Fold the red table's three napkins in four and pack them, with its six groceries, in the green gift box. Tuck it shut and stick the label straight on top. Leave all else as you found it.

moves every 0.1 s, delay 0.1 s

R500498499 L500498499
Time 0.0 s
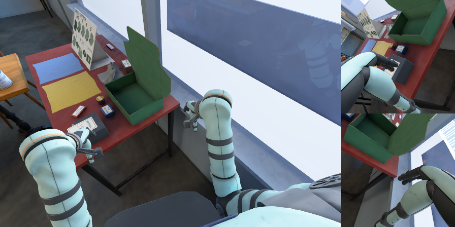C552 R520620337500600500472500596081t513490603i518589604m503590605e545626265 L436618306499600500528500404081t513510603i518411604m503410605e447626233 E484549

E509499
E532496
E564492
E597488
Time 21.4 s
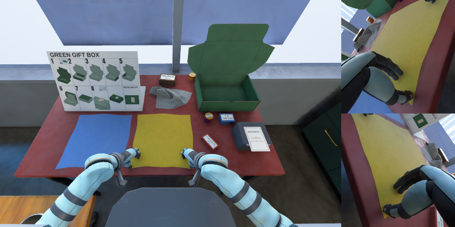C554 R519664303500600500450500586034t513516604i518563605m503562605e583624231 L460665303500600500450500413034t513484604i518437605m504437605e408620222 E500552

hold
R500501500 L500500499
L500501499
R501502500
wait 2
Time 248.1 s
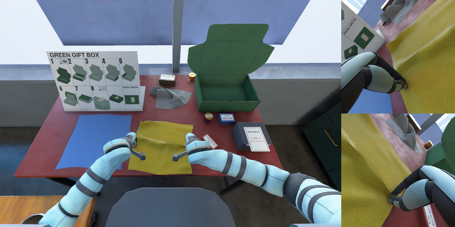C554 R520665321500600502500498600000t513533603i514546604m506538552e588615266 L459665322499600502500502400000t512464605i514457605m506463556e416624237 E500552

R500489500 L500489500m500500498
R500485500 L500485500
R500483500 L500483500m500499498
R500481500 L500481500500500499500t501492497i501508497
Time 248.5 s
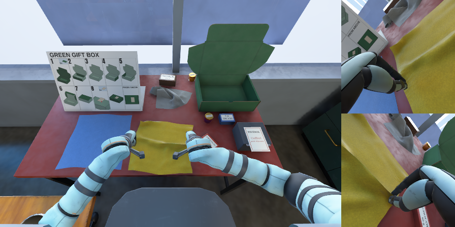C554 R520660321500600502500498600000t513533603i514546604m506538552e588614266 L459660322499600502500502400000t512464605i514457605m506463554e417624236 E500552

R500480500 L500480500t501496498i501505498m500500501
R500479501e501497505 L500479500499500500500m500501503
R500478501499499500500 L500478500i501504499
R500477502 L500478501m500500503
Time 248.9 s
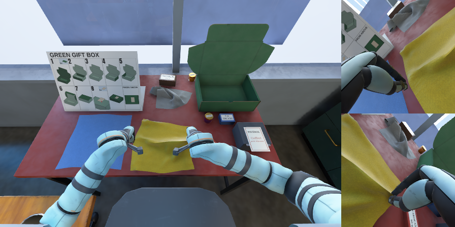C554 R520651322500600502500498600000t513533603i514546604m506538552e589614267 L459652322500600502500502400000t512465605i514457605m506463555e418624238 E500552

R500476502 L500477501
R500475502 L500475501
R500474502 L500474501e507501511
R500473502e494499507 L500473501499500500500e509501513
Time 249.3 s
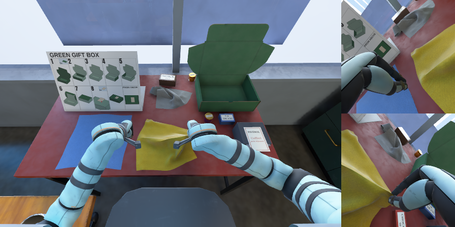C554 R520641323500600501499499600000t513533603i514546604m506538552e587614269 L459642323500600502500502400000t512465604i514457606m506463557e421625240 E500552

R500472502e493498508 L499472502t501496498
R500472503499501500500e490499508 L500472502e510499516
R500475503 L500475501e502497518
R500481502 L500481501i501503499e501497515
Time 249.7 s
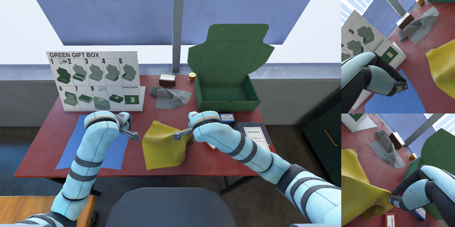C554 R520630325500600500500500600000t513533603i514546604m506538552e584613272 L458630324501600501500501400000t512466604i514457605m506463557e425625246 E500552

R500489500 L499488500e503499509
L500495499e502499503
R500498499 Le501499501
hold
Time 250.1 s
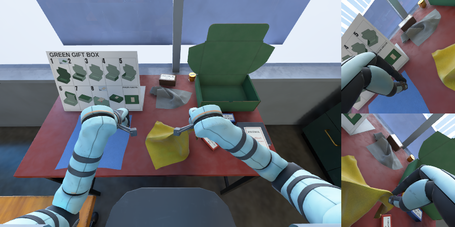C554 R520626325500600500500500600000t513533603i514546604m506538552e582613273 L458626325500600501500501400000t512466604i515457606m506463557e426625250 E500552

hold
hold
hold
Li500503499
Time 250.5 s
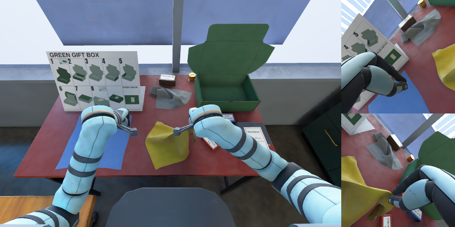C554 R520626325500600500500500600000t513533603i514546604m506538552e582613273 L458626325500600501500501400000t512465604i515457606m506463557e426624250 E500552

Lt500496499
hold
hold
hold
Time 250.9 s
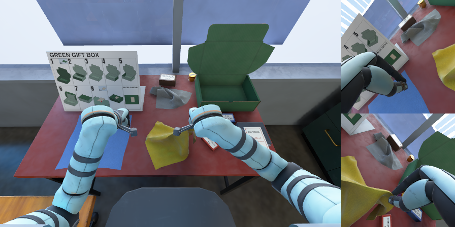C554 R520626325500600500500500600000t513533603i514546604m506538552e582613273 L458626325500600501500501400000t512466604i515457606m506463557e426624250 E500552

hold
hold
hold
Lt501497498
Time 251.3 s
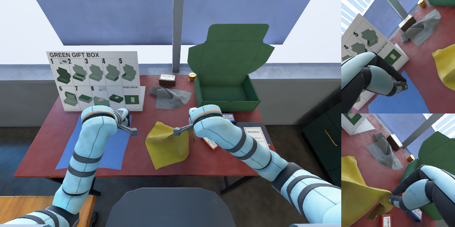C554 R520626325500600500500500600000t513533603i514546604m506538552e582613273 L458626325500600501500501400000t512466604i515457606m506463557e426624250 E500552

Li501502499
hold
hold
hold
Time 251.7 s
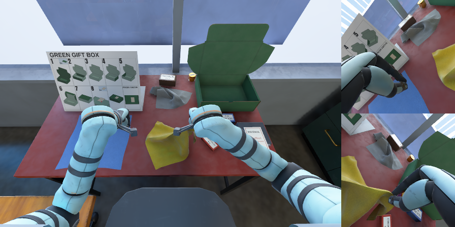C554 R520626325500600500500500600000t513533603i514546604m506538552e582613273 L458626325500600501500501400000t512466603i516457605m506463557e426624250 E500552

hold
hold
L503505500
L506513501t500503501i500497501m500501502
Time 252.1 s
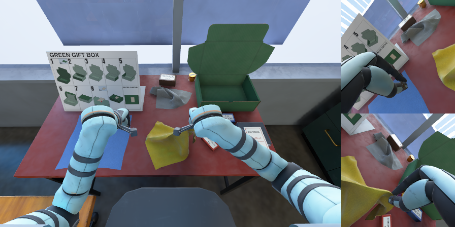C554 R520626325500600500500500600000t513533603i514546604m506538552e582613273 L459626325500600501500501400000t512466603i516457605m506463557e426624250 E500552

L509521502t500513501i499487502m500501504
L512526502t500519501i498481501m500500505
L513527502t500516500i497484500
L513526502501500500500t500509500i498491499e494499499
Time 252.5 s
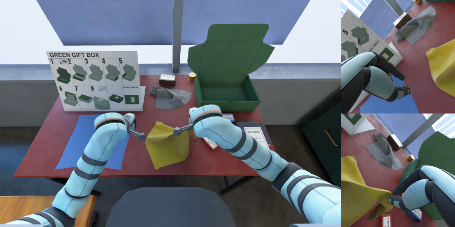C554 R520626325500600500500500600000t513533603i514546604m506538552e582613273 L463637326500600500500500400012t512478604i515444607m506464561e424624248 E500552

L512525501e495499500
L511524501e498500499
L512523500e501500500
L512521500t500499500i500501499e503500501
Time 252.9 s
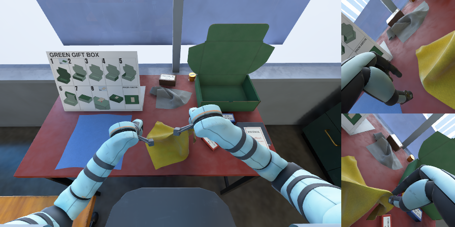C554 R520626325500600500500500600000t513533603i514546604m506538552e582613273 L468649327500600501500501400021t512484604i513438606m506463562e423624248 E500552

L512520500e503500501
L510518500t500498500e503500502
L506515500t500499500e501500501
L503513499e499500501
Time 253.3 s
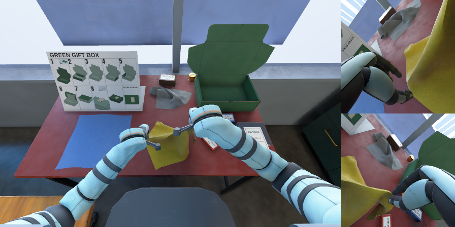C554 R520626325500600500500500600000t513533603i514546604m506538552e582613273 L473658327500600501500501400019t513483604i513439605m506463562e424624248 E500552

L501511499
L500510499
L500508499
L500506499
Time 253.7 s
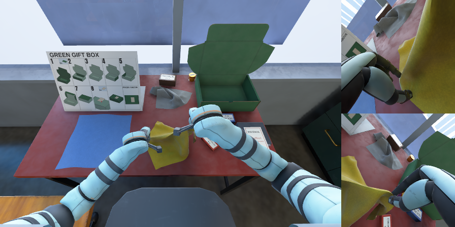C554 R520626325500600500500500600000t513533603i514546604m506538552e582613273 L473663327500600501500501400019t513482604i513439605m506463562e423624248 E500552

L500504499
L500502499
Lt501497500i500503500
Lt501492499i500507499m500500498
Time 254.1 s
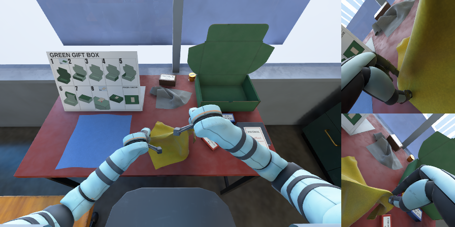C554 R520626325500600500500500600000t513533603i514546604m506538552e582613273 L473665327500600501500501400018t512482604i513439605m506463562e423624248 E500552

Lt501487498i501512498m500500497
Lt501489498i501509498
Lt500494499i500504499m500500497
Lt500496500i500503500m500500497
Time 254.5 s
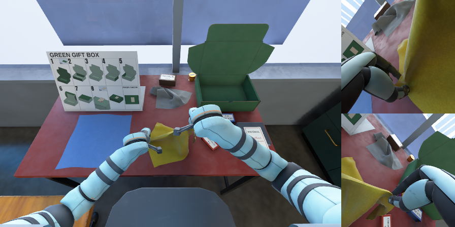C554 R520626325500600500500500600000t513533603i514546604m506538552e582613273 L473665327500600501500501400003t513472603i514449603m506463560e423624248 E500552

Lt500497500i500502500
Li500503500m500500497
Lt500496499i500504499
Lt500495499m500500498
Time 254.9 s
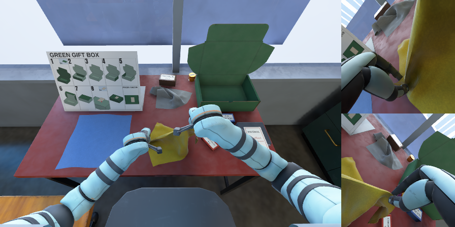C554 R520626325500600500500500600000t513533603i514546604m506538552e582613273 L473665327500600501500501400001t513471603i514451604m506463556e423624248 E500552

Li500504499m500500498
Lm500500498
Lt500497500i500502500
Li500502500m500499498
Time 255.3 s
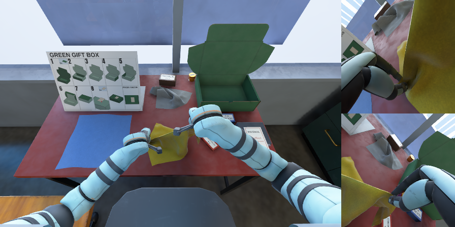C554 R520626325500600500500500600000t513533603i514546604m506538552e582613273 L473665327500600501500501400000t513467602i514454603m506463554e423624248 E500552

hold
Lt500496499i500503499
Li500504499
hold
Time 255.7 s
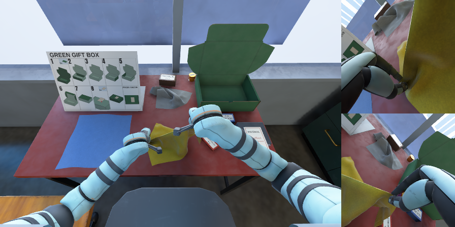C554 R520626325500600500500500600000t513533603i514546604m506538552e582613273 L473665327500600501500501400000t513467603i514454603m506462552e423624248 E500552

L500498499
L500496499i501504499
L499492499t501495499
L499488499
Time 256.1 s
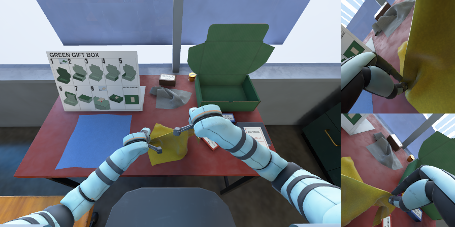C554 R520626325500600500500500600000t513533603i514546604m506538552e582613273 L473664327500600501500501400000t513467603i514454604m506462552e423624248 E500552

L500486499
L500485499t500494498i500505498
L500484499
L499483499
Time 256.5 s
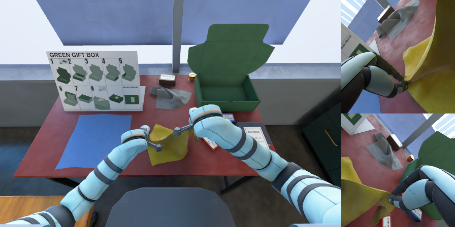C554 R520626325500600500500500600000t513533603i514546604m506538552e582613273 L473659327500600501500501400000t513467603i514454604m506462552e424625248 E500552

L496481498
L494480498e499499501
L491478498e498499502
L488477498e499500501
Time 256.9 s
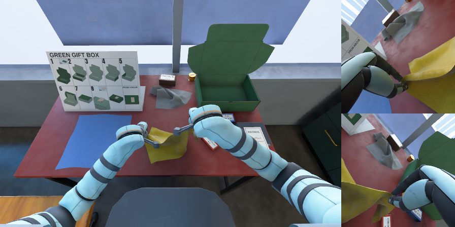C554 R520626325500600500500500600000t513533603i514546604m506538552e582613273 L471651327500600501500501400000t513466603i514454604m506462552e424625248 E500552

L488477497499500500500e499500501
L487476497
L487476498
L488478498
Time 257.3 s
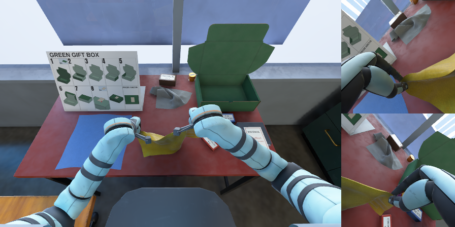C554 R520626325500600500500500600000t513533603i514546604m506538552e582613273 L466640326500600500500500400000t513466603i514454604m506462552e424624248 E500552

L490479497499499501500
L491479497
L492480498
L493482498
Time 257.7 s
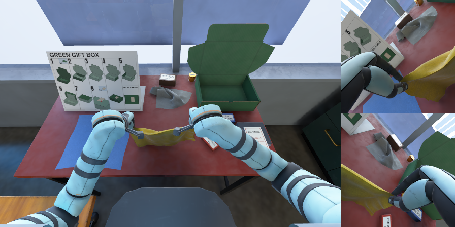C554 R520626325500600500500500600000t513533603i514546604m506538552e582613273 L461631325500600500501500400000t513466603i514454604m506462552e426625249 E500552

L494485498e499498505
L496488498e494497506
Le495498504
L499497499
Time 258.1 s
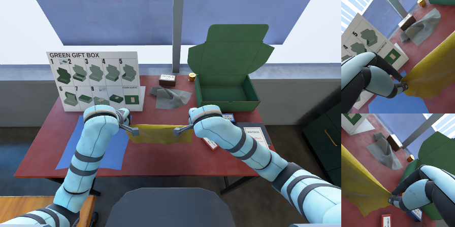C554 R520626325500600500500500600000t513533603i514546604m506538552e582613273 L459626325500600500501500400000t513466603i514454604m506462552e426624251 E500552

hold
hold
hold
hold
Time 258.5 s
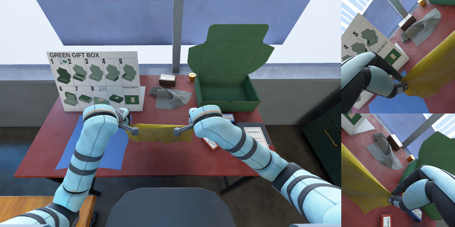C554 R520626325500600500500500600000t513533603i514546604m506538552e582613273 L459626325500600499501499400000t513466603i514454604m506462552e426624251 E500552

hold
hold
hold
R500503499 L500503499
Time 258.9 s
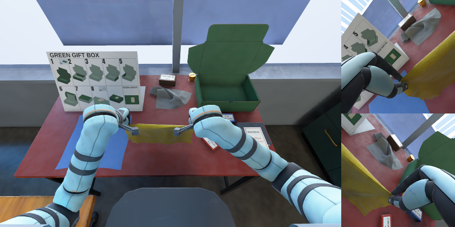C554 R520626325500600500500500600000t513533603i514546604m506538552e582613273 L459626325500600499501499400000t513466603i514454604m506462552e426624251 E500552

R500507499 L500507499
R500511499 L500510499
R500513499 L500513499
R500513502 L500514502
